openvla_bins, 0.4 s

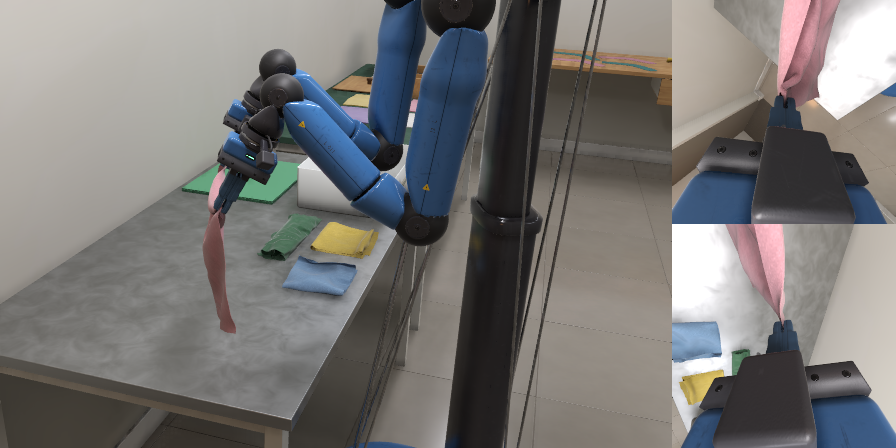R -228 -133 1530, -50 82 29, -86 -43 -27, 2. L -204 -37 1306, -50 82 29, 86 43 27, 4. Base. Camera 1612, 4 -92 -38

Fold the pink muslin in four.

128 128 128 128 128 128 0 128 128 128 128 128 128 14 93 170 111
